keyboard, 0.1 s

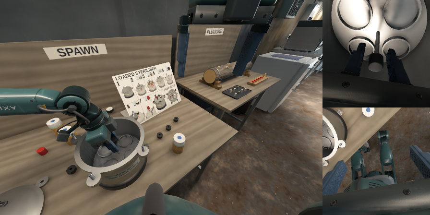R 101 71 222, 0 100 0, 100 0 5, 110. L -174 354 240, 21 98 6, -31 0 95, 37. Base. Camera 474, 0 61 80, 100 0 0

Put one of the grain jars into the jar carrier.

L> z5
